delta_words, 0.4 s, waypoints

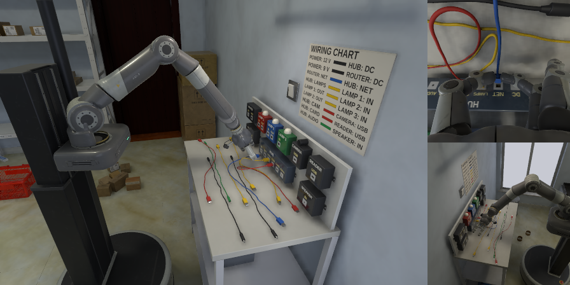R 204 624 1077, 50 86 9, -15 -1 99, 8, tips 0 -18 159, 30 106 171, 0 13 162, -30 105 172. Camera 671, 0 45 89, 100 1 0

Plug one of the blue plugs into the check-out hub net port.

R right 16 up 2 away 4 tipnear 2 cw 1 tipright 2 close 8t500510494i500501499m500485491r500503498
